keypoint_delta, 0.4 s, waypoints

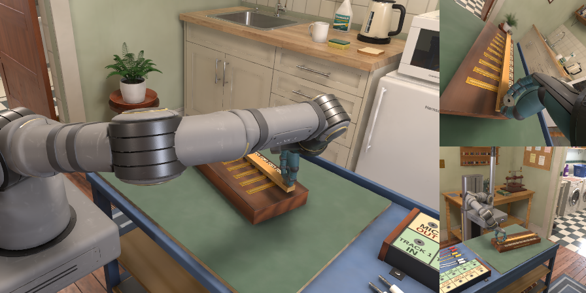R 170 446 668, 0 100 -1, -6 1 100, 24, tips 13 21 105, 20 58 105, 6 58 105. Base. Camera 540, 2 49 87, 100 -5 0

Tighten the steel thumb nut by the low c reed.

R500501499508502526487500482t500505500i500498500m500496500 B500500500
